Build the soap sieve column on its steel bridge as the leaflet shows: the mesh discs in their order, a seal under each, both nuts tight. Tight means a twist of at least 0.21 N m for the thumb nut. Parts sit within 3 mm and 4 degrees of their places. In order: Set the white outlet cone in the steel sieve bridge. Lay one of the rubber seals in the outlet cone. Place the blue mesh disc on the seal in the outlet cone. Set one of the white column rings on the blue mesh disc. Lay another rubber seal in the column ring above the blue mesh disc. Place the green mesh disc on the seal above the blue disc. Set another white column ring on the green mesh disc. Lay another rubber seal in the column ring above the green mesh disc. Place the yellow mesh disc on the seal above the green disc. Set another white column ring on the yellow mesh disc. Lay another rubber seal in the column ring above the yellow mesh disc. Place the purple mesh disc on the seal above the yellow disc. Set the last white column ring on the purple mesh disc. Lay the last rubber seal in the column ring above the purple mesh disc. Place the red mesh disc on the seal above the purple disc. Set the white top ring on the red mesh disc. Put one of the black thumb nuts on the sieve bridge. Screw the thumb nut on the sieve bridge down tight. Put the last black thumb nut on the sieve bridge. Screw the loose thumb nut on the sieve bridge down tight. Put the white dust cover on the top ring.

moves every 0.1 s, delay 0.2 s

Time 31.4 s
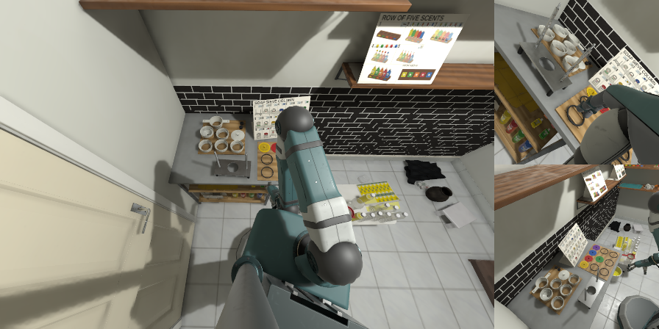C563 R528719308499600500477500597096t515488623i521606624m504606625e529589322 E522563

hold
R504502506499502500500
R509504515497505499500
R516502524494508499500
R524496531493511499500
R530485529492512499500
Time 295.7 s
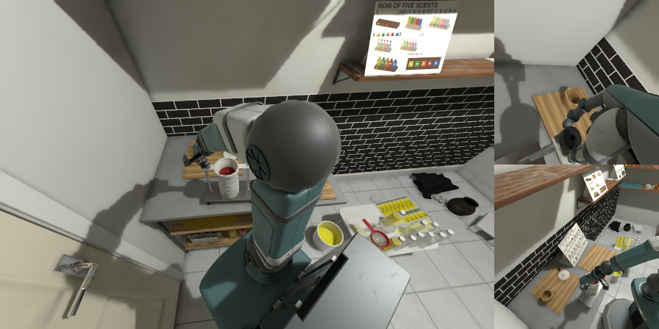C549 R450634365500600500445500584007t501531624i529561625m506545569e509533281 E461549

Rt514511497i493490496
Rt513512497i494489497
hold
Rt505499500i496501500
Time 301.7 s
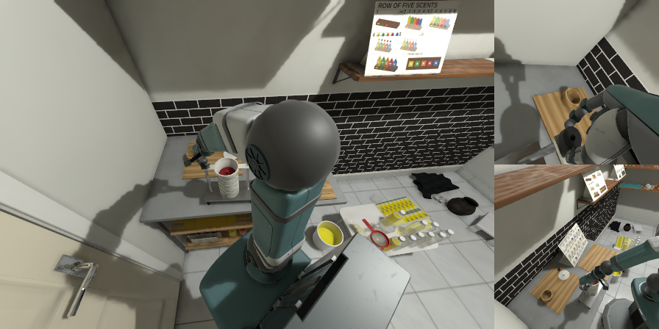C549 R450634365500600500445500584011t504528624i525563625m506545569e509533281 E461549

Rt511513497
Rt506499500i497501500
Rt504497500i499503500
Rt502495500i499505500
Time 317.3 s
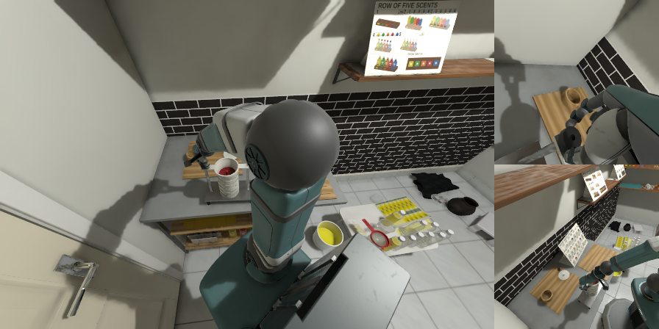C549 R450635365500600500445500584012t507528624i523564625m506545569e509533281 E461549

Rt509513496
Rt504497500i498503500
Rt502495500i498505500
Rt499495500i500505500
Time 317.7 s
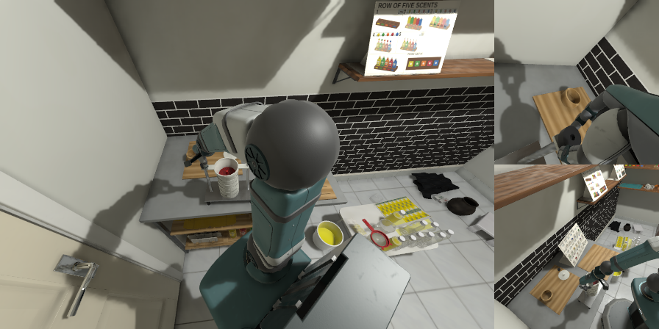C549 R450635365500600500445500584015t515526624i516567625m507545569e508533281 E461549

Rt492498500i507502500
Rt484503500i514497500
Rt481508500i517492500
Rt487509499i512491499
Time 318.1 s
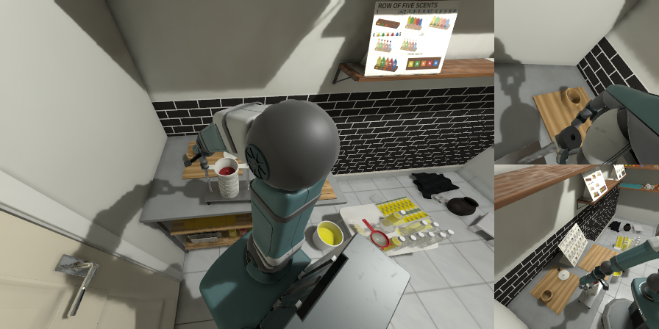C549 R450635365500600500445500584022t512521624i519571626m506545569e509533281 E461549

Rt497511499i504490498
Rt507512499i496488497
Rt510513499i492487497
Rt511508500i493491498
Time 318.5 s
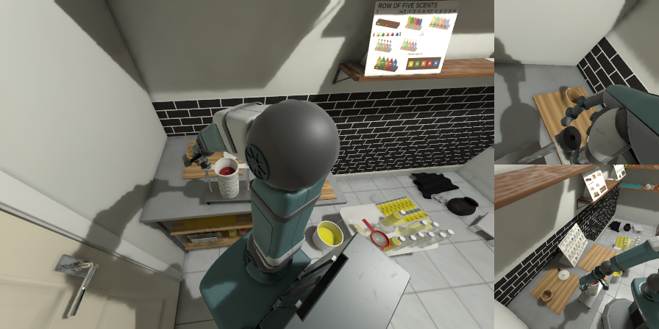C549 R450635365500600500445500584006t497532624i533561624m506545569e509533281 E461549

Rt511507500
Rt512507499i493492497
Rt513507498i493492496
Rt514508497i492492496
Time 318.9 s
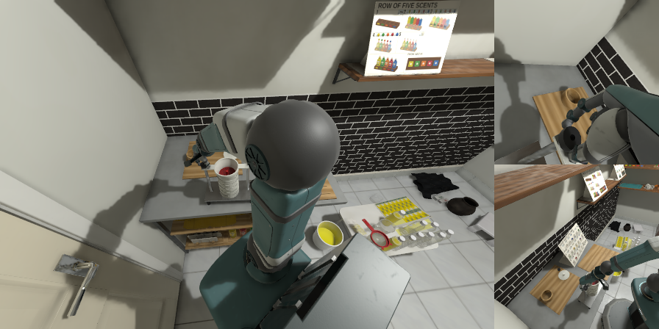C549 R450634365500600500445500584006t500532624i530560625m506545569e509533281 E461549

Rt514509497i492491496
Rt513511496i492490496
Rt512512496i493489496
Rt510513496
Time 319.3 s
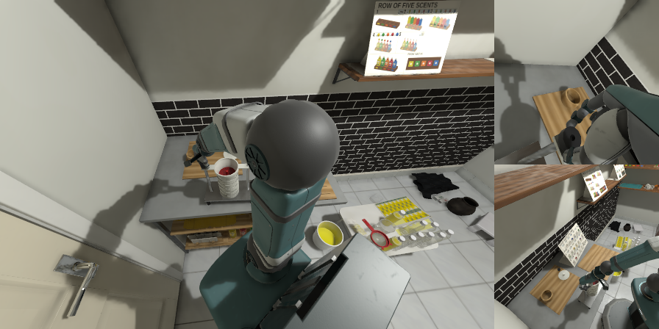C549 R450635365500600500445500584013t508527624i522565625m506545569e509533281 E461549

Rt505499500i498502500
Rt502496500i499505500
Rt501495500
Rt495496500i504503500
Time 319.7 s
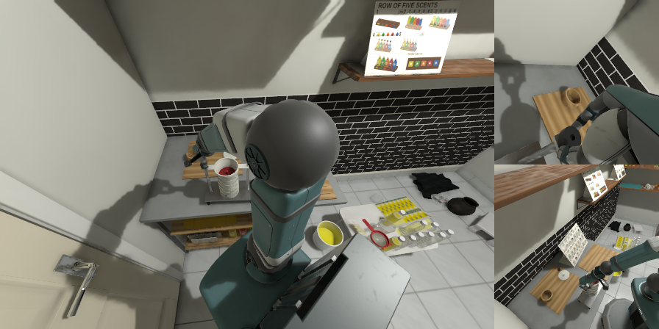C549 R450635365500600500445500584016t516525624i515567625m507545569e508533281 E461549

Rt487500500i512499500
Rt481506500i517494500
Rt483509500i515492500
Rt492511500i507491500
